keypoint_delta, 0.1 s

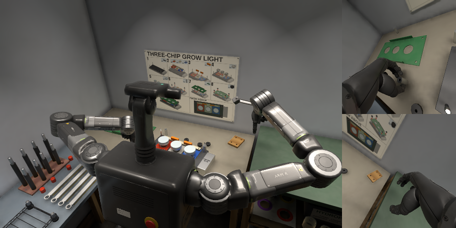R 347 663 883, 0 100 0, 42 0 91, 66, tips 15 6 124, 24 87 126, 6 87 126, -10 40 66, -21 39 60. L -283 853 1054, 0 100 0, 35 0 -94, 25, tips 15 -27 124, 24 -67 125, 7 -66 125, -10 -40 66, -21 -39 59. Base. Camera 896, -4 54 84, 100 7 0

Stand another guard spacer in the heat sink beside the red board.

R500500500498500496502500504t500500500i500500500m500500500r500500500l500500500 L500502500497500507503500493t500496500i500504500m500505500r500500499l500500500 B500500500
